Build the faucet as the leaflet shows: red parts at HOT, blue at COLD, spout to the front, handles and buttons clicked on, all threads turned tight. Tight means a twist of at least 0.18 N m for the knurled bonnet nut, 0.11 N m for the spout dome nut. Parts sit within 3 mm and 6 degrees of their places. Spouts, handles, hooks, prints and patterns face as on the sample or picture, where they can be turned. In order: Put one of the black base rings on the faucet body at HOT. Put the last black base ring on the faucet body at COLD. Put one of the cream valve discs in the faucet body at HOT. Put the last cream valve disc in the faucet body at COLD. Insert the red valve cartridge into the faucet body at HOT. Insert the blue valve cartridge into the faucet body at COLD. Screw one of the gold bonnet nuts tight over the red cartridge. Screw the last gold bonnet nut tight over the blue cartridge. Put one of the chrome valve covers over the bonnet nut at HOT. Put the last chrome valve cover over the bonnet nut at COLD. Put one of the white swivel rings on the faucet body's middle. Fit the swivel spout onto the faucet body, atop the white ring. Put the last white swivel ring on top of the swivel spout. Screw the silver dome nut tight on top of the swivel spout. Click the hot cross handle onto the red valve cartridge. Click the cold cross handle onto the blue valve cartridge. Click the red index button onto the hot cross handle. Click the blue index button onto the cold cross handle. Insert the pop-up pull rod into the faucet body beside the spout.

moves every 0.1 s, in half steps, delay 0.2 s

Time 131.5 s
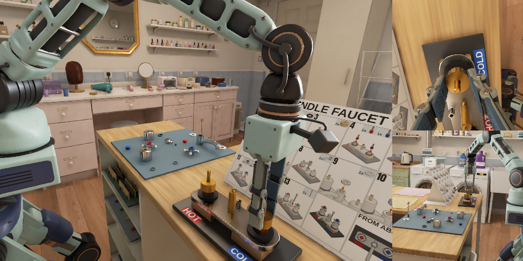C518 R532564338499600500416500445034e458462371

R501500502499606498500
R501500502502606499500
R501500502501608497500
R501500502499606498500
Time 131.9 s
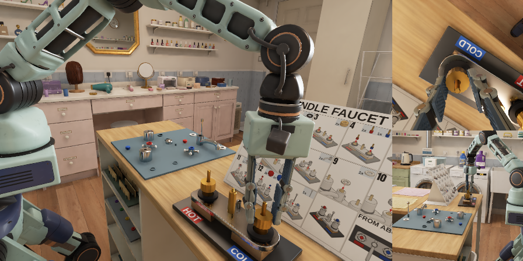C518 R532564338499600500403499523034e460464377

R501500502500606500500
R501500502500608500500
R501500502499606498500
R501500502499604498500
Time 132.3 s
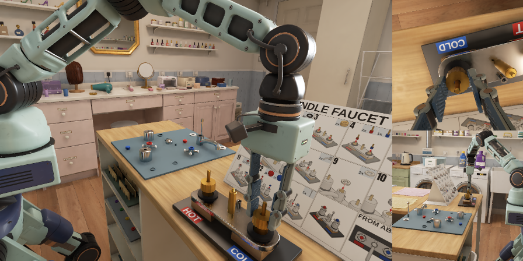C518 R532565338500600500450499586034e462466382

R501500502500586500500
R501500502500558500500
R501498502500532500500
hold
